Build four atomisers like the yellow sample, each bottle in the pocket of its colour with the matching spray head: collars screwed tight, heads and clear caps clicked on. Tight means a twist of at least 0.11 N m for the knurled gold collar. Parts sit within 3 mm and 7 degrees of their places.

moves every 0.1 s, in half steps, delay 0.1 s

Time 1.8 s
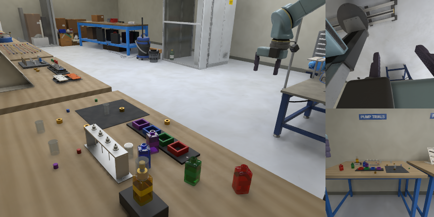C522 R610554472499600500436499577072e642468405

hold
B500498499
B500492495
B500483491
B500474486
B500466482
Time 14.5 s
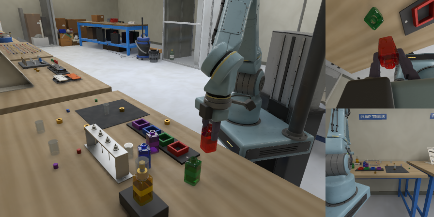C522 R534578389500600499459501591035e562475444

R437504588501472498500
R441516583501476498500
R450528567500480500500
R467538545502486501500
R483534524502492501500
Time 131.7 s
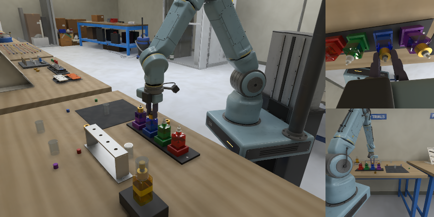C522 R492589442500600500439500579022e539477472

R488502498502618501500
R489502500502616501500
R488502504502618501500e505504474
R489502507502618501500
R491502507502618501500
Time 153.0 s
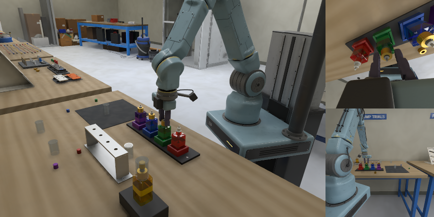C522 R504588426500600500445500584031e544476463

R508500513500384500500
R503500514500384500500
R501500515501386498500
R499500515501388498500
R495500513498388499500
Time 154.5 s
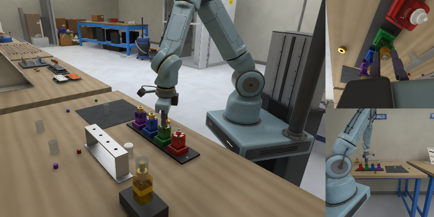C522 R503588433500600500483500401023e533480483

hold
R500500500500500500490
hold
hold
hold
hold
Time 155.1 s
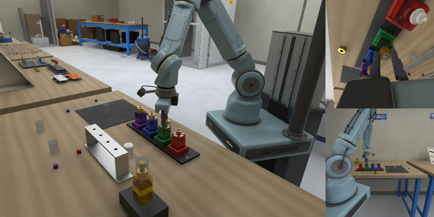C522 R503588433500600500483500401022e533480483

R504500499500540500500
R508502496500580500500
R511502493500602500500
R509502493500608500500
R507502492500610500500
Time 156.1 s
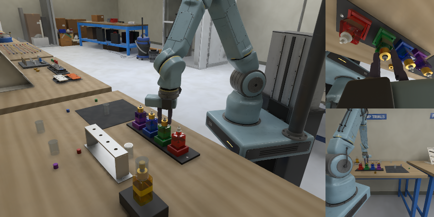C522 R505589429500600499404500527022e542476469

R493502491502618501500
R490502492502616501500
R489502496502616501500
R488502498502618501500e509502476
R489502500502618501500
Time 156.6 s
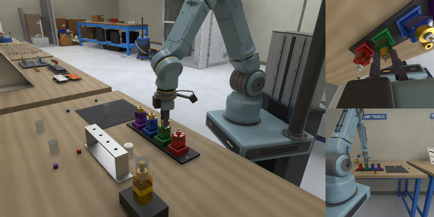C522 R503589427500600500482500598022e545476461

R490502503502616501500
R490502505502618501500
R491502507500616500500
R494502511500618500500
R496500511502618501500
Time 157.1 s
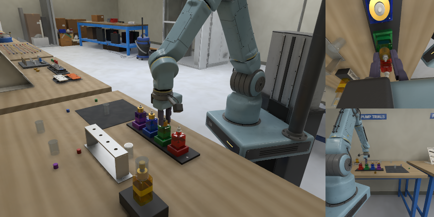C522 R500589428500600499580501560022e548477454

R498500512503618499500
R502502513501616498500
R503502510500600500500
R504500508500576500510
R504500506501544498509
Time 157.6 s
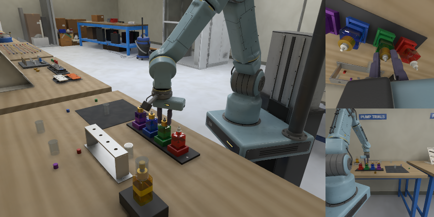C522 R499589431499600500592501462022e553478446

R503500503501516498500
hold
hold
R496500499500472500500
R491500495500432500500
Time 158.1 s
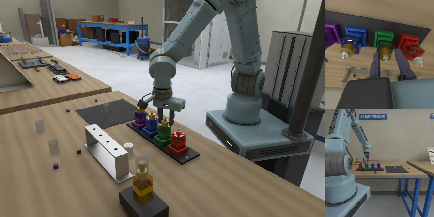C522 R500589431500600500588500453031e554478445

R493500491500404500500
R497500486500390500500
R501500485498384499500
R505500487499382497500
R508500488500384500500
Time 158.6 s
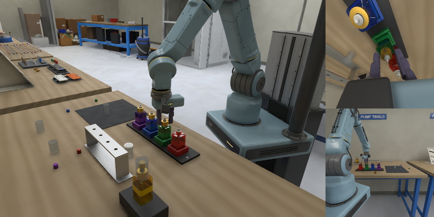C522 R499589428500600500589500545031e550477451

R510500489500382500500
R513500492500382500500
R514500497500382500500
R515500499500384500500
R514500503501384498500e484498533
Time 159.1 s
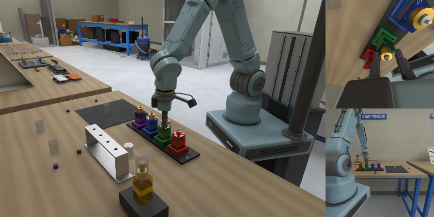C522 R502589426500600500498500600031e546477458

R513500507501382498500e483498534
R512500508500382500500e486498533
R511500510500384500500
R508500513500384500500
R503500514500386500500
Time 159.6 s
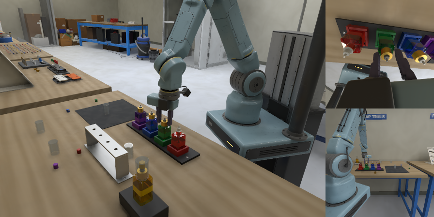C522 R506589428500600500409500542031e542476467

R500500513501388498500
R497500514501388498500
R495500515498388499500
R493500513498390499500
R490500509500388500500
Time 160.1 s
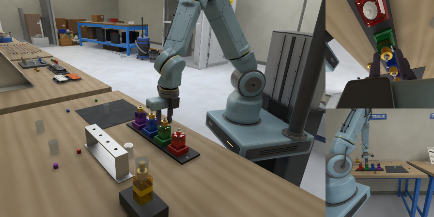C522 R505589432500600500420500440031e538477476

R488500504500398500500
R489500500501418498500
R492500497501446498484
R496500499500476500500
hold
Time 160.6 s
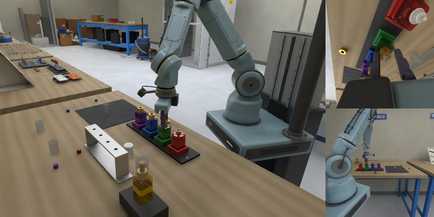C522 R503589433500600500482500402027e532481483

R500500500500500500500
hold
hold
R500500500500500500490
hold
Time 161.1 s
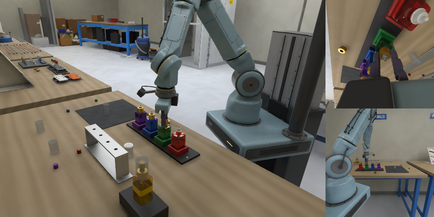C522 R503589433500600500483500401022e532481483

hold
hold
hold
R505502498500540500500
R508502496500582500500
R508502494500600500500
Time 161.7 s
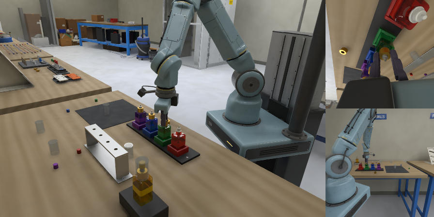C522 R503589433500600500471500404022e533480482

R509502493499608502500
R508502490499612502500
R506502489500612500500
R501502490500610500500
R500502489502610501500
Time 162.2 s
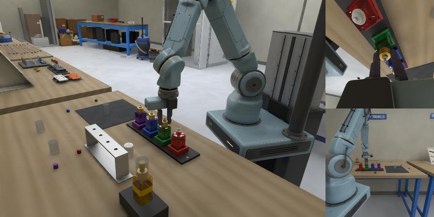C522 R505589430500600500403500475022e539477473

R498502489502614501500
R495502490501616503500
R493502491499616502500
R490502492500618500500
R489502494500616500500
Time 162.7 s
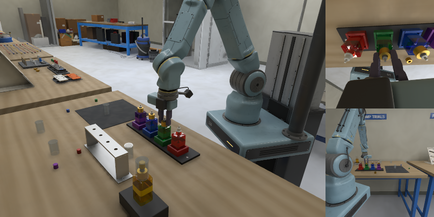C522 R504589428500600500432500574022e544476464

R489500496502618501500
R489500500502618501500
R488502504502616501500
R489502507500618500500e509502480
R491500507500618500500e509502480
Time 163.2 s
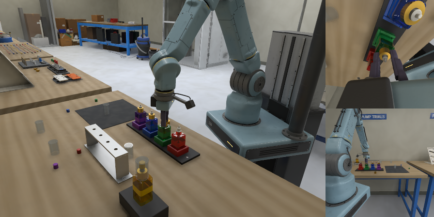C522 R501589427500600500536500593022e547477456

R494500511502618501500e513502475
R496502511502618501500
R498502512500616500500
R500502513501616498500
R502502511501602498500
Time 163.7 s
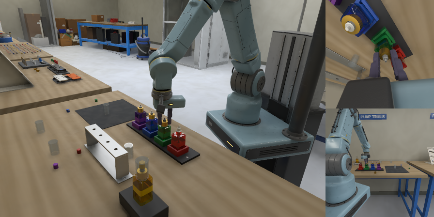C522 R499589429499600499600501509022e551477449

R504502508502580501500
R505500504502548501500
R502500501500520500500
hold
hold
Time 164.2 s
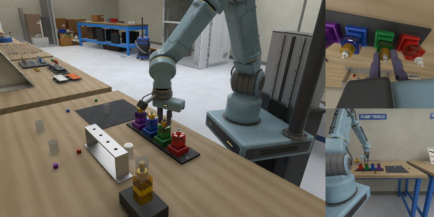C522 R500589431500600500587500450022e554478445

R500500500500500500512
R497498501
hold
hold
hold
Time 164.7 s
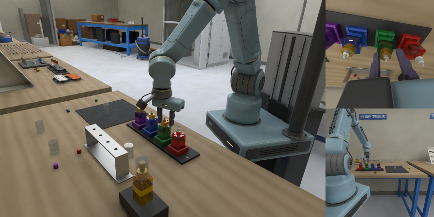C522 R499589431500600500586500450034e554478445

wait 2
R499484502
R497470503500498500500
R498462506500494500500
R501464509500488500500
R505476521500470500500
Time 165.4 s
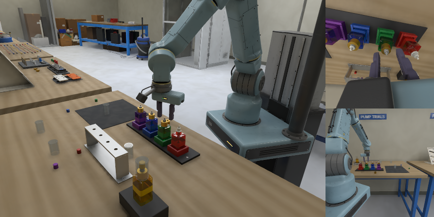C522 R499582432500600500588500453034e556476448

R510494538500448500500
R510508548500426500500
R515518554501408498500
R516524557501400498500
R514528556500398500500
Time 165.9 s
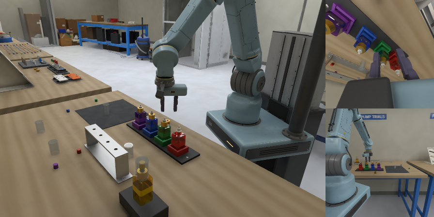C522 R502583444500600500599500516034e556472457

R513530552500400500500
R514532550501398498500
R514534550501398498500
R512536549500396500500
R510536542498394499500
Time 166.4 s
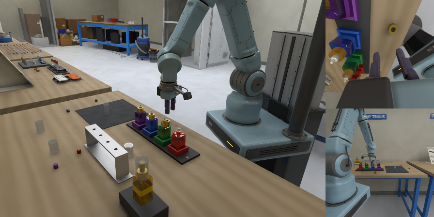C522 R506592458500600500543500590034e550472468

R509536535500390500500
R507532528500396500500
R507528517500408500500
R502522511500428500500
R501514504500452500500
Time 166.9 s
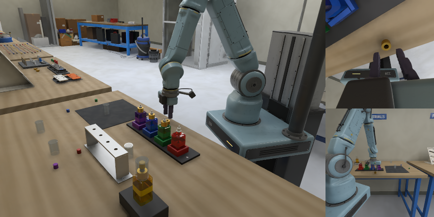C522 R508601466500600500451500587034e541475478

R501508503500474500500
hold
R500500500500498500500
hold
hold
R497510501
